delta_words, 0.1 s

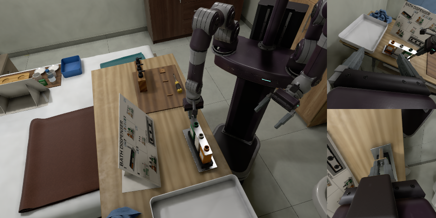R 92 913 721, 0 100 0, 99 0 16, 17. L 380 738 558, -72 55 -43, -52 0 86, 94. Base. Camera 1062, -5 76 65, 100 7 0

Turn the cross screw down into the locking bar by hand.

R left 1 ccw 27 close 1 L right 0 tipaway 0 B500500500
